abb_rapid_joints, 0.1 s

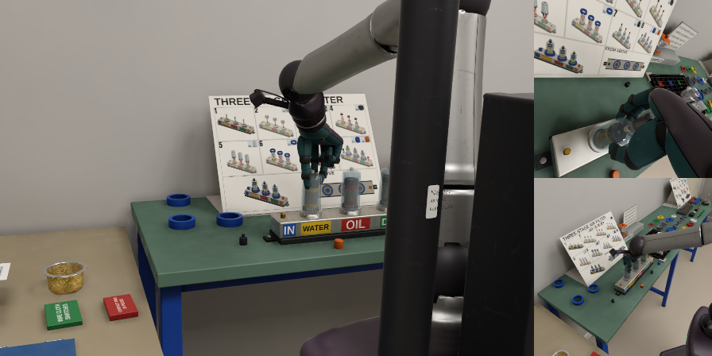R joints 27 12 33 102 -47 55 80, 532 -62 124, 0 0 -100, 62 -78 0, 33, tips 15 22 124, 24 70 125, 6 70 125, -10 43 56, -22 41 51. Torso joints 584. Base. Camera -508 519 409, 88 -41 -23, -41 -91 2
MoveAbsJ [26.5,12.3,33.2,101.6,-46.9,54.9,79.8], vmax, fine, tool0;
g_MoveTo 32.5;
Set_thumb [15.0,22.3,124.0];
Set_index [23.9,70.1,125.0];
Set_middle [6.4,69.6,124.9];
Set_ring [-10.0,42.8,56.0];
Set_little [-21.9,41.5,51.1];
Set_torso [583.6];
Set_base [0.0,0.0,0.0];

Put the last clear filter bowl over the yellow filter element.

MoveAbsJ [27.0,12.0,33.4,101.9,-46.4,53.8,78.1], vmax, fine, tool0;
g_MoveTo 33.8;
Set_thumb [15.0,20.3,124.0];
Set_index [23.9,72.1,125.0];
Set_middle [6.4,71.5,124.9];
Set_ring [-10.1,43.0,55.8];
Set_little [-21.3,41.1,51.1];
Set_base [0.1,-0.2,0.0];
